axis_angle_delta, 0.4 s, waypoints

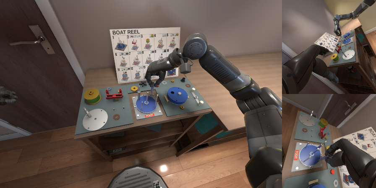R 486 -167 125, 2 3 -100, 50 87 3, 3, tips 15 37 124, 24 54 125, 6 57 125, -10 42 58, -22 41 53. L 389 345 186, 21 -45 -87, -37 78 -50, 96, tips 15 12 123, 21 -106 124, 4 -106 125, -13 -107 122, -28 -104 102. Base. Head -13 40. Camera 157 -18 459, 63 -17 -76, -22 -97 4

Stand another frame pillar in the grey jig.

right position: 0.0 0.0 -4.0; rotation: 0.73 -0.68 -0.11 0.1; gripper: 0.0; thumb: 0.0 0.8 -0.2; index: -0.1 -0.4 -0.1; middle: 0.0 -0.4 -0.2; ring: 0.0 0.0 0.0; little: 0.1 0.0 0.1
left position: 0.0 0.0 0.0; rotation: 0.45 -0.89 -0.02 0.1
head: -0.2 0.0
